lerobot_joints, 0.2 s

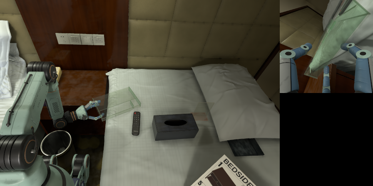R joints -1 61 118 -114 96 12, 426 -218 575, 43 -90 0, 0 0 -100, 88, tips 0 -52 147, 45 26 147, -45 26 147. Torso joints 17. Base. Camera -297 -386 1444, 70 -9 -71, -6 -100 7
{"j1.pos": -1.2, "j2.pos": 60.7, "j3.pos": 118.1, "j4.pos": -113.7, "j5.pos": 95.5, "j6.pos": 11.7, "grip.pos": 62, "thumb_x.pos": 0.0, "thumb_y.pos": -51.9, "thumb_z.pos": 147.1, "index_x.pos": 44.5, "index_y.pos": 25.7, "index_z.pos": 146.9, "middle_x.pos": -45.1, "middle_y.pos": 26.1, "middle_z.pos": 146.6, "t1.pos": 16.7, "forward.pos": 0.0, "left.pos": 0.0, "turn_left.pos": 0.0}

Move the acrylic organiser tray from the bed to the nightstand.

{"j1.pos": -1.3, "j2.pos": 60.7, "j3.pos": 118.1, "j4.pos": -113.7, "j5.pos": 95.5, "j6.pos": 11.7, "grip.pos": 55, "thumb_x.pos": 0.0, "thumb_y.pos": -48.4, "thumb_z.pos": 146.6, "index_x.pos": 40.7, "index_y.pos": 23.5, "index_z.pos": 146.9, "middle_x.pos": -41.3, "middle_y.pos": 23.4, "middle_z.pos": 146.6, "t1.pos": 16.7, "forward.pos": -0.1, "left.pos": 0.0, "turn_left.pos": 0.0}
